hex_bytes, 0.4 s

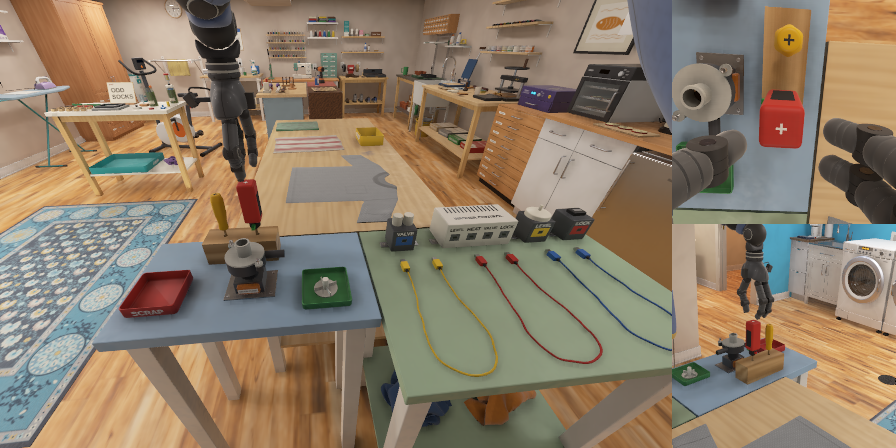R -216 230 594, 0 100 2, -9 -2 100, 56, tips 0 -40 177, 15 39 178, -15 38 178. Base. Camera 501, 0 56 83, 100 0 0

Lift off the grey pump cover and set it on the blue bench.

7F36AB78E786906A96A1F800800800800800800800800800800800800
